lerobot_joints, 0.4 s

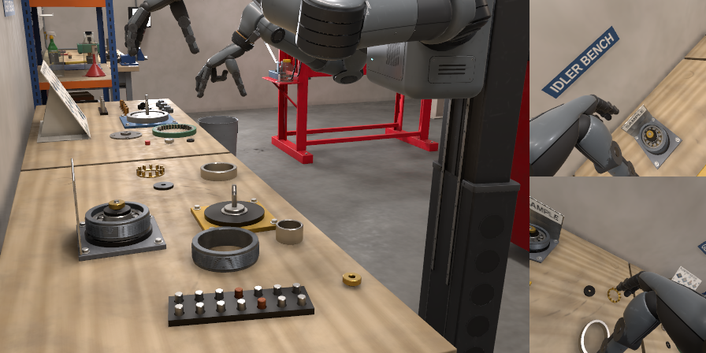R joints -7 56 3 139 36 -89 46, 464 -340 263, -2 0 -100, 98 -21 -2, 96, tips 17 -13 122, 29 106 123, 6 107 125, -13 40 67. L joints 73 44 -50 109 53 -97 69, 605 39 411, 0 0 -100, -100 0 0, 96, tips 17 13 122, 29 -106 123, 6 -107 125, -18 -107 121. Torso joints 785. Camera 574 1158 492, -15 -94 -30, -99 15 0
{"right_j1.pos": -6.7, "right_j2.pos": 56.0, "right_j3.pos": 3.4, "right_j4.pos": 139.2, "right_j5.pos": 36.3, "right_j6.pos": -88.6, "right_j7.pos": 46.0, "right_grip.pos": 100, "right_thumb_x.pos": 16.8, "right_thumb_y.pos": -12.9, "right_thumb_z.pos": 121.9, "right_index_x.pos": 29.1, "right_index_y.pos": 106.0, "right_index_z.pos": 123.5, "right_middle_x.pos": 5.6, "right_middle_y.pos": 107.0, "right_middle_z.pos": 124.6, "right_ring_x.pos": -13.1, "right_ring_y.pos": 39.7, "right_ring_z.pos": 66.9, "left_j1.pos": 72.8, "left_j2.pos": 44.2, "left_j3.pos": -50.1, "left_j4.pos": 109.0, "left_j5.pos": 52.8, "left_j6.pos": -96.7, "left_j7.pos": 68.9, "left_grip.pos": 100, "left_thumb_x.pos": 16.9, "left_thumb_y.pos": 12.6, "left_thumb_z.pos": 122.0, "left_index_x.pos": 29.1, "left_index_y.pos": -106.0, "left_index_z.pos": 123.5, "left_middle_x.pos": 5.6, "left_middle_y.pos": -106.9, "left_middle_z.pos": 124.6, "left_ring_x.pos": -18.0, "left_ring_y.pos": -107.0, "left_ring_z.pos": 121.0, "t1.pos": 784.9}

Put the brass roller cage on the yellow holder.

{"right_j1.pos": -7.2, "right_j2.pos": 55.7, "right_j3.pos": -5.0, "right_j4.pos": 139.2, "right_j5.pos": 28.2, "right_j6.pos": -84.7, "right_j7.pos": 51.5, "right_grip.pos": 100, "right_thumb_x.pos": 16.8, "right_thumb_y.pos": -12.7, "right_thumb_z.pos": 121.9, "right_index_x.pos": 29.1, "right_index_y.pos": 105.9, "right_index_z.pos": 123.5, "right_middle_x.pos": 5.6, "right_middle_y.pos": 107.0, "right_middle_z.pos": 124.6, "right_ring_x.pos": -13.0, "right_ring_y.pos": 39.8, "right_ring_z.pos": 67.2, "left_j1.pos": 72.9, "left_j2.pos": 44.2, "left_j3.pos": -50.1, "left_j4.pos": 108.9, "left_j5.pos": 52.8, "left_j6.pos": -96.7, "left_j7.pos": 68.8, "left_grip.pos": 100, "left_thumb_x.pos": 16.9, "left_thumb_y.pos": 12.6, "left_thumb_z.pos": 122.0, "left_index_x.pos": 29.1, "left_index_y.pos": -106.0, "left_index_z.pos": 123.5, "left_middle_x.pos": 5.6, "left_middle_y.pos": -106.9, "left_middle_z.pos": 124.6, "left_ring_x.pos": -18.0, "left_ring_y.pos": -107.0, "left_ring_z.pos": 121.0, "t1.pos": 784.5}
